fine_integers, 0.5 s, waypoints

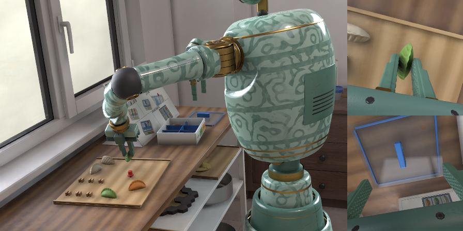R 588 -166 124, 0 0 -100, -43 90 0, 110. L 411 386 67, 19 -28 -94, -83 -55 -1, 21. Base. Camera -992 1359 740, 72 -62 -31, -67 -74 -9
58811,-16600,12425,-6889,30628,-59,11000,41147,38562,6708,25953,-13967,4637,2052,0,0,0

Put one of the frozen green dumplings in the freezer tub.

58802,-16606,12427,-6889,30627,-60,11000,44414,29425,11019,29192,-8169,3886,1860,-2,-1,0
